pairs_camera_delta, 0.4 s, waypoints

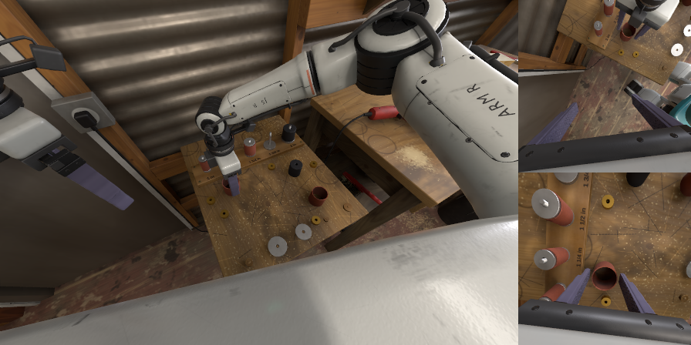R -93 34 567, 0 58 81, 45 73 -52, 69. L -307 26 331, 0 58 82, 88 39 -27, 128. Base. Head -12 55. Camera 1275, 0 -57 -82

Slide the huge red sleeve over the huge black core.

R: position x=+0 y=+2 z=+3 rotation rx=+0.2 ry=-0.1 rz=+0.1 grip=-16 | L: position x=+0 y=+0 z=+0 | head pan=-0.1 tilt=+0.0
